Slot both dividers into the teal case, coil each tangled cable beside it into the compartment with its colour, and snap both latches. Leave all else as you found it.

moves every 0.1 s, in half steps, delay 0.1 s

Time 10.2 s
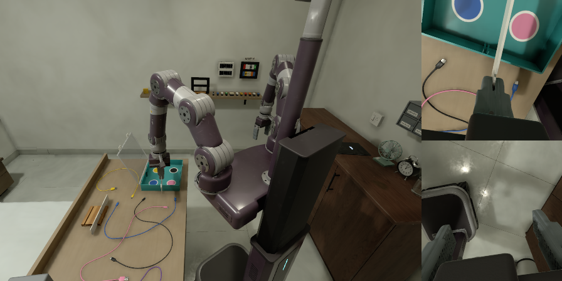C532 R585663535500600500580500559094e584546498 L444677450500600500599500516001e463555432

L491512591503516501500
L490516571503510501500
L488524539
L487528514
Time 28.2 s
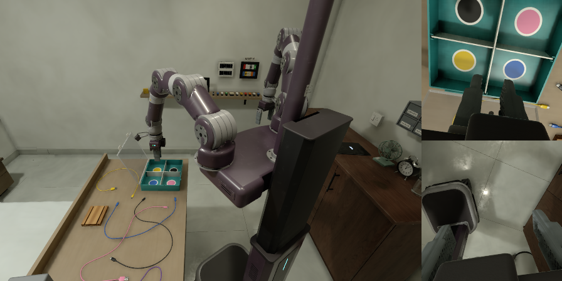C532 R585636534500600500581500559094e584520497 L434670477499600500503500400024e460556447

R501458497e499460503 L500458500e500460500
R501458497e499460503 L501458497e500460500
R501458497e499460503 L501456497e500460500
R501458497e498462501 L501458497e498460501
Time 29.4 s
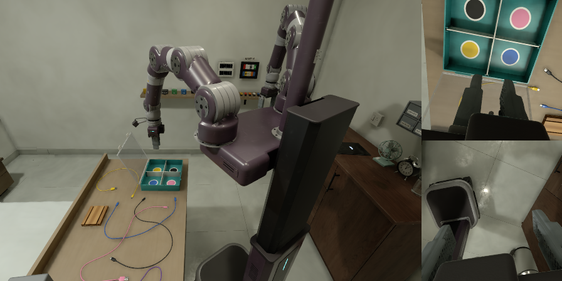C532 R585617535500600500581500559094e584500498 L434651477500600500503500400024e459536447

hold
L499504470500468500510
L497510444502434499500
L496514426502412499500
L497514419500402500500
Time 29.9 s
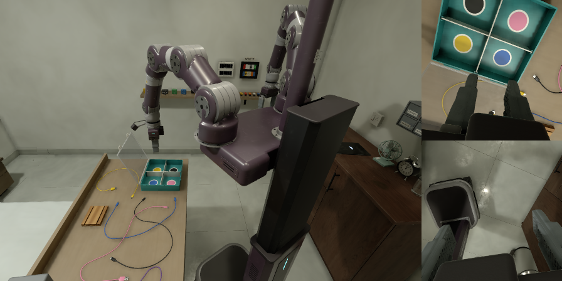C532 R585617535500600500581500559094e584500498 L434652472500600501527501404034e458535445

L497516416500400500500
L497518416500398500500
L497516419499398498500
L498516418499396498500
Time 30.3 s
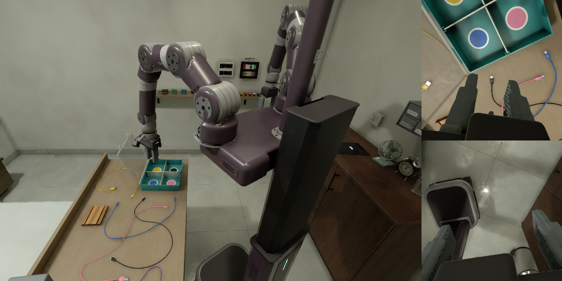C532 R585617534500600500581500559094e584500498 L433656454499600502586502449034e452534437

L497516419500396500500
L498516420499398498500
L499516422499400498500
L499516422500398500500
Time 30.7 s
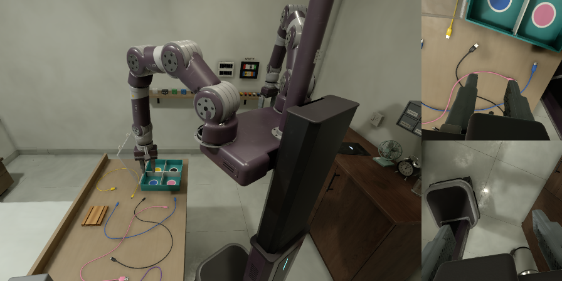C532 R585617535500600500581500559094e584500498 L433660436500600501596500526034e446535427

L499516422500398500500
L500514424500400500500
Re501500502 L501516423499398498500e494516441
Re500500504 L501516426497400499500e495516443
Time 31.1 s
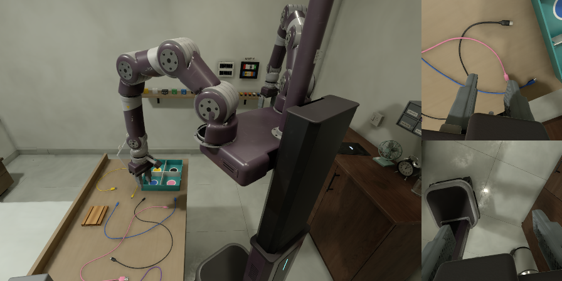C532 R584617535500600500581500559094e584500498 L432664420499600501549499587034e444538415

Re500500504 L501516426498396501500e498516441
Re500500504 L499514427500396500500e498516441
L499516427499398498500e488516440
L499516427500398500500
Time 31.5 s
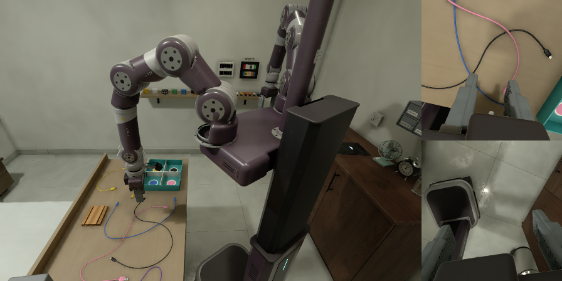C532 R585617535500600500581500559094e584500499 L432668401500600501464499593034e443543398

L499516427498398501500
L500514428498398501500
L500514428500398500500
L497514428500398500500
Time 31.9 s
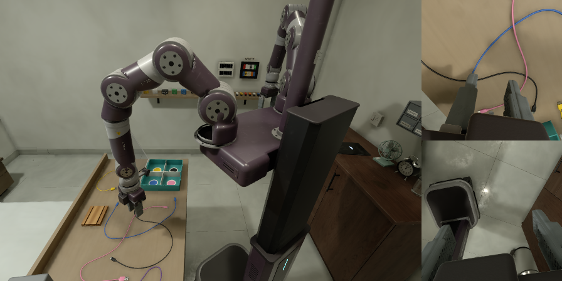C532 R584617534500600500581500559094e584500499 L432672387500600501413499549034e442545388

L500516428499400498500
L500516428499400498500
L497516428497398499500
L496514426497398499500
